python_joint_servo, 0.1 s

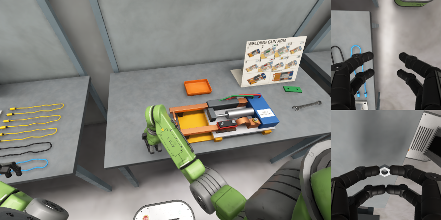R joints -26 -10 41 74 143 130 -33, 423 12 58, -5 16 -99, -97 -25 1, 13, tips 18 -16 131, 18 13 131, -18 7 128, -18 -8 128. L joints 57 -20 80 53 62 -150 6, 303 535 183, 0 0 -100, -100 0 0, 45, tips 18 31 147, 18 -30 147, -18 -30 147, -18 30 147. Torso joints 799. Base. Head -9 54. Camera 104 -9 804, 57 -9 -81, -15 -99 0
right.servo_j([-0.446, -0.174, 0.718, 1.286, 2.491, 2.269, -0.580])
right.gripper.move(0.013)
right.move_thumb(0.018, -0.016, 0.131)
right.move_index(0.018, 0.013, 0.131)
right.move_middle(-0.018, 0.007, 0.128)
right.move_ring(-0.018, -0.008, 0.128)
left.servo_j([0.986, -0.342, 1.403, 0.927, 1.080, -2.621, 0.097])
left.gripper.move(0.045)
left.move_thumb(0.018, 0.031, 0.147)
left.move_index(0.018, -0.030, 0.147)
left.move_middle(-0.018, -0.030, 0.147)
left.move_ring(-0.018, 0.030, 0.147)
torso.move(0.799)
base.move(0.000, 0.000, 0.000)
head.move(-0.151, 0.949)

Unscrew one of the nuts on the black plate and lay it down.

right.servo_j([-0.574, -0.061, 0.561, 1.260, 2.599, 2.065, -0.184])
right.gripper.move(0.000)
right.move_thumb(0.018, -0.011, 0.129)
right.move_index(0.018, 0.007, 0.128)
left.servo_j([0.987, -0.342, 1.404, 0.926, 1.082, -2.622, 0.097])
left.move_index(0.018, -0.031, 0.147)
left.move_middle(-0.018, -0.031, 0.147)
left.move_ring(-0.018, 0.031, 0.147)
